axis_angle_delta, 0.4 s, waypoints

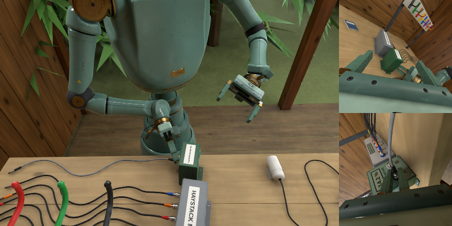R 379 -146 47, 94 -16 -32, -28 23 -93, 14. L 395 74 194, 45 -89 -12, -79 -45 41, 110. Base. Camera 792 -361 694, -66 32 -68, 48 88 -5

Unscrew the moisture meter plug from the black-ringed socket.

right position: 0.0 -0.1 0.0; rotation: 0.63 0.78 0.00 10.3; gripper: 2.6
left position: 0.0 0.0 0.0
base: 0.0 0.0 0.0
